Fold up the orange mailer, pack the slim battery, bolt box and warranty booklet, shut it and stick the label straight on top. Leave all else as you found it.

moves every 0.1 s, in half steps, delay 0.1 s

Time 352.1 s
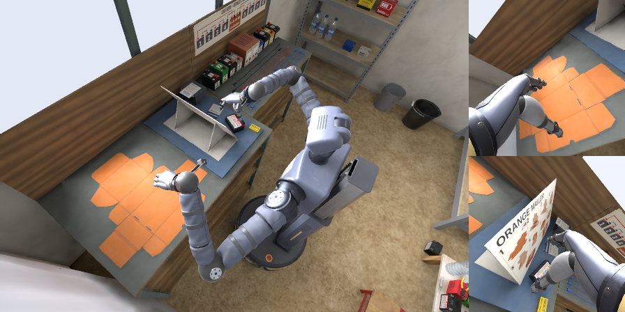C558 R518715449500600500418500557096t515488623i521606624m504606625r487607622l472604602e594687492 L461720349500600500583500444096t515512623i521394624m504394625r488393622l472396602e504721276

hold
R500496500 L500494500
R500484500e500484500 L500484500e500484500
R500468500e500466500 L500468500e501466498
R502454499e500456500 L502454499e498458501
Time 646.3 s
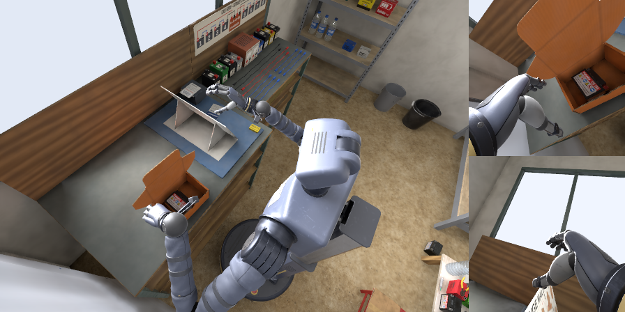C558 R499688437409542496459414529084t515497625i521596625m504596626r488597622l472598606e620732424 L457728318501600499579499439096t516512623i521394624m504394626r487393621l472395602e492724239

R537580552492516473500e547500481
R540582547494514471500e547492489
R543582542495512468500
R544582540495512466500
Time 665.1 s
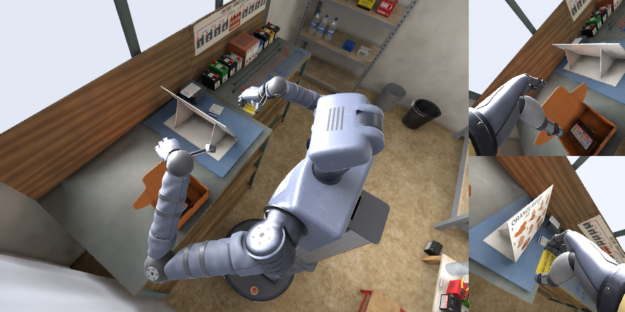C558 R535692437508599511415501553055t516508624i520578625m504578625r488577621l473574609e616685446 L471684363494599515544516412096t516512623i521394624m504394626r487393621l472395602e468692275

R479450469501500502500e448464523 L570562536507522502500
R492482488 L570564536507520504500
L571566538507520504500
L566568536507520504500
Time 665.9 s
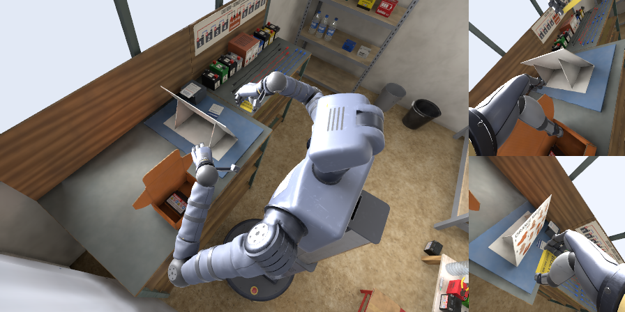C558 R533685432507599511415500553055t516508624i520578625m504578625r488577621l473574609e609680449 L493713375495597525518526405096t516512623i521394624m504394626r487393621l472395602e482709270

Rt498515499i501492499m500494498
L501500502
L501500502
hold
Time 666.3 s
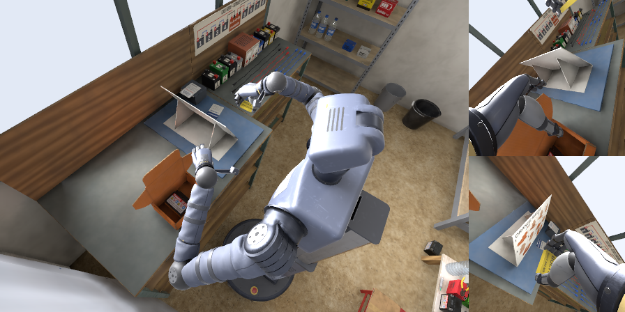C558 R533685433507599511415500553055t514508624i521578625m504578625r488577621l473574609e609680449 L493713375495597525517526405096t516512623i521394624m504394626r487393621l472395602e482709270

L498500499
R498500499t501515500 L496500499
hold
hold
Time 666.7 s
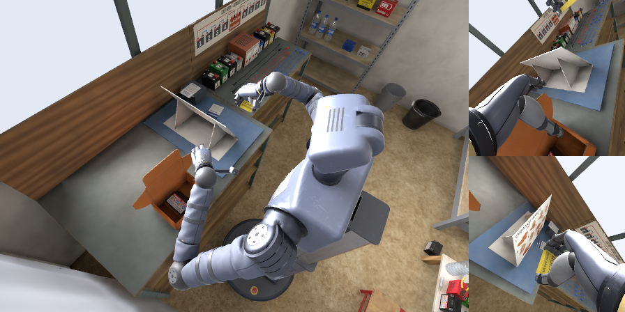C558 R532685432507599511415500553055t514508624i521577625m504578625r488577621l473574609e608680449 L492713375496597525517526405096t516512623i521394624m504394626r487393621l472395602e482709269

hold
hold
hold
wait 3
B500500503
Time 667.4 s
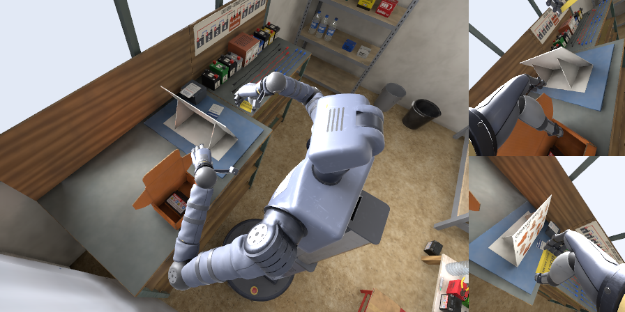C558 R532685433507599511415500553055t515508625i521577625m504578625r488577621l473574609e608680449 L492713375495597525517526405096t516512623i521394624m504394626r487393621l472395602e482709269

B500500513
B500500527
L499500496 B500500541
B500500552
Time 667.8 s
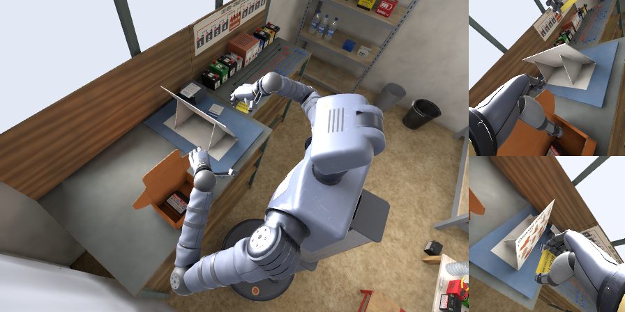C558 R524685429506599511412500547055t515508625i521577625m504578625r488577621l473574609e599680450 L489713368493597525524526406096t516512623i521394624m504394626r487393621l472395602e486709262

R497498497 B500500562
R497500497 B500500568
R499500498 L499500498 B500500572
Rt502516499i499492499m500494499r499500501 B500500573
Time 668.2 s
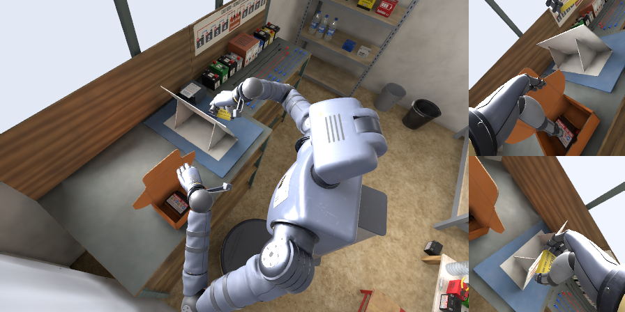C558 R499685411504599513403500525055t515508625i521577625m504578625r488577621l473574609e571681450 L479713344488597523545526415096t516512623i521394624m504394626r487393621l472395602e499709243

B501500572
B501500567
Rt500515499r500498500 B500500560
B500500551
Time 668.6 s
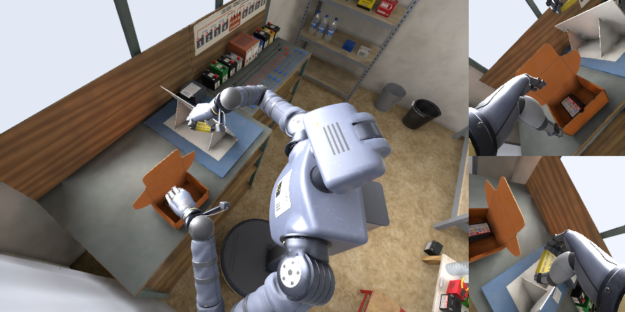C558 R484685394501599513400500508055t516508625i520578625m504578625r487578622l473574609e544680444 L475713324484597521560526424096t516512623i521394624m504394626r487393621l472395602e516709226

B500500540
B500500527
L501500504 B500500512
R501500504
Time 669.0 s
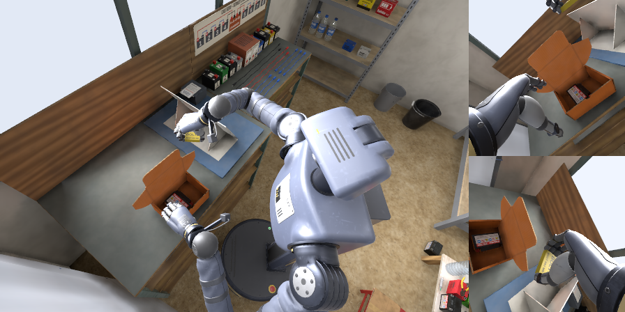C558 R478685384500599513400500499055t516508625i520578625m504578625r487577622l473574609e533680440 L476713314482597519566526430096t516512623i521394624m504394626r487393621l472395602e524709220

hold
Rt498516499r500498500
L500498500
hold
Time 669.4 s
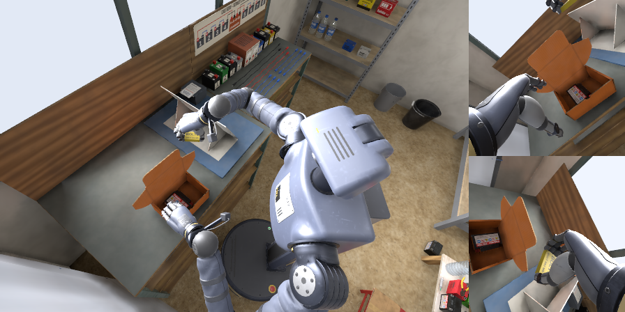C558 R478685385500599513400500499055t515508625i520578625m504578625r487577622l473574609e533680440 L475713315482597519566526429096t516512623i521394624m504394626r487393621l472395602e524709221

hold
hold
hold
hold
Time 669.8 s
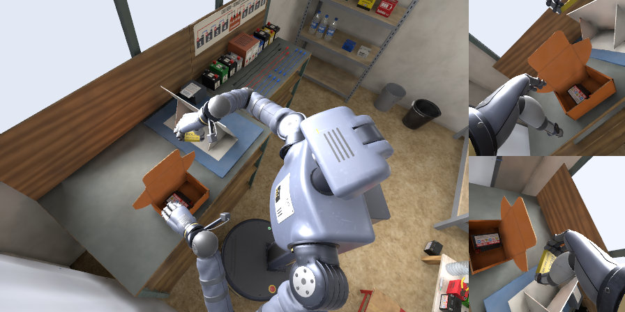C558 R478685385500599513400500499055t515508625i520578625m504578625r487577622l473574609e533680440 L475713315482597519566526429096t516512623i521394624m504394626r487393621l472395602e523709221

hold
hold
hold
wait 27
R503458489500506500500e468464497
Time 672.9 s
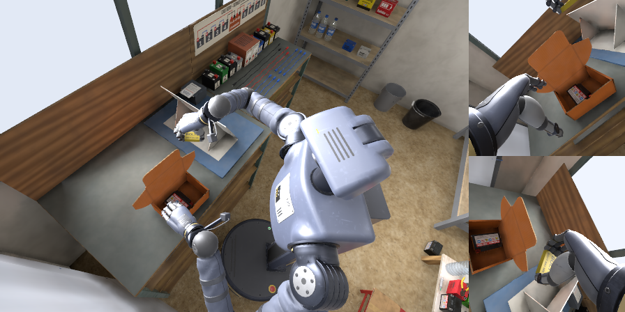C558 R478685385500599513400500499055t515508625i520578625m504578625r487577622l473574609e533680440 L475713315482597519566526429096t516512623i521394624m504394626r487393621l472395602e524709221

R508422475500514500500e441420496
R517438443500516500500t499515499m500495499r501497499e433394490
R528474415500514500500e436388480
R532502406500516500500e434396464
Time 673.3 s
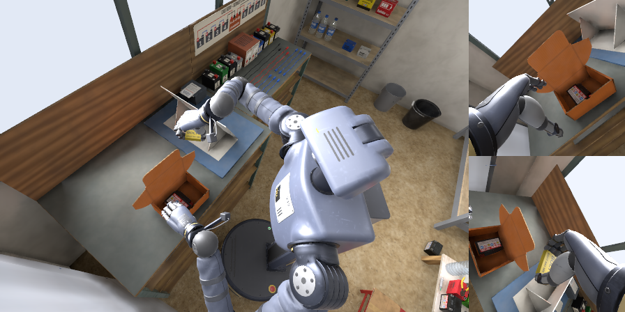C558 R482674371501599513401500511055t515508625i520577625m504578625r488577622l473574609e519660437 L475713315482597519566526429096t516512623i521394624m504394626r487393621l472395602e523709221

R529522411500520500500e435408447 Le500502500
R515554436499520498500e452438453
R498584463498520499500e473472470
R488600487498518501500e487488483
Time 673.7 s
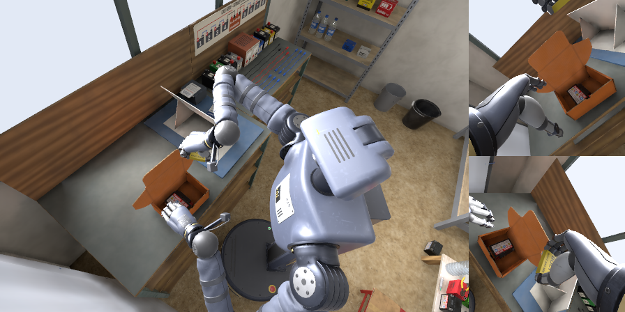C558 R485685359504599513403500524055t515508625i520577625m504578625r488577622l473574609e509646428 L475713315482597519566526430096t516512623i521394624m504394626r487393621l472395602e524709221

R484604502498516501500e493494490 Le498500501
R481604507500516500500e490508493
R483602505500516500500e486530485
R484604502500514500500e488552487 Le500504500
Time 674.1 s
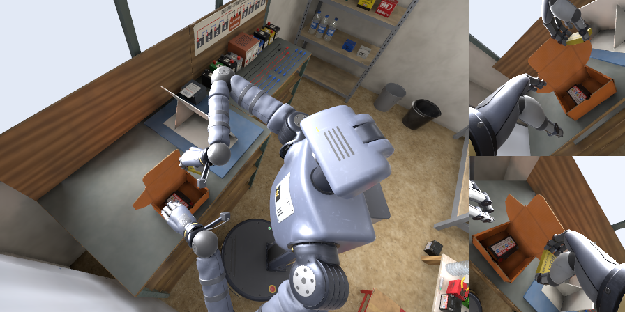C558 R481711360505599512407500537055t514508625i520577625m504578625r488577622l473574609e506648425 L476713315482597519566526429096t516512623i521394624m504394626r487393621l472395602e524708221

R482604503500514500500e490560488
R481602505500516500500e491558482
R481602505498516501500e493554481
R483600507499514502500e497556480
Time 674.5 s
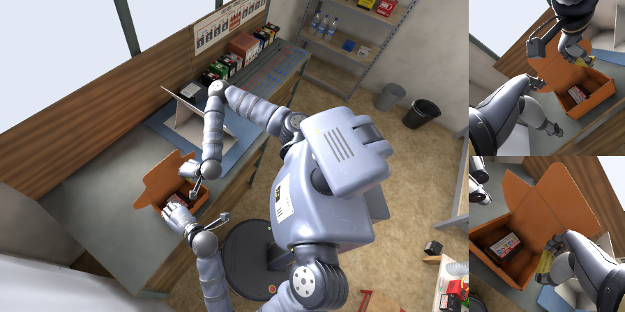C558 R477731361507599511412501547055t514508625i520577625m504578625r488577622l473574609e504661421 L475713315482597519566526429096t516512623i521394624m504394626r487393621l472395602e523709221

R487592504501510502500e497550480
R494556502500506500500r500499500
R498518501
R500500500
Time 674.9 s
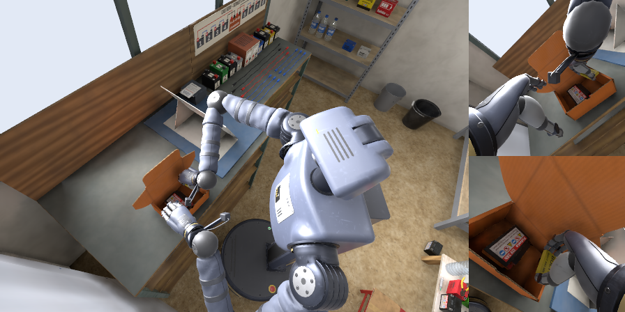C558 R475744361507599511414501551055t514508625i520578625m504578625r488577622l473574609e504668418 L475713315482597519566526429096t516512623i521394624m504394626r487393621l472395602e524709221

hold
hold
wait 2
R498498501
hold
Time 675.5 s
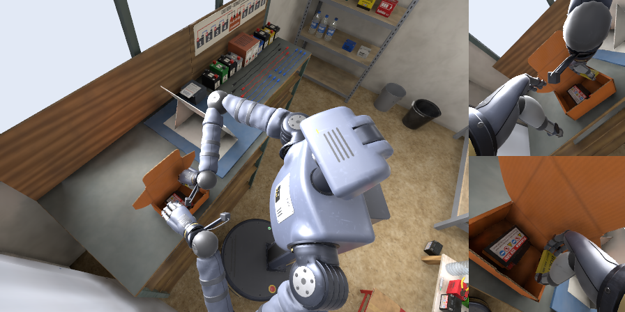C558 R475744361507599511414500551055t514508625i520578625m504578625r488577622l473574609e504668418 L475713315482597519566526429096t516512623i521394624m504394626r487393621l472395602e524709221

Rt501515499i501492499
hold
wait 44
R494524500500502500500
R487548499500504500500
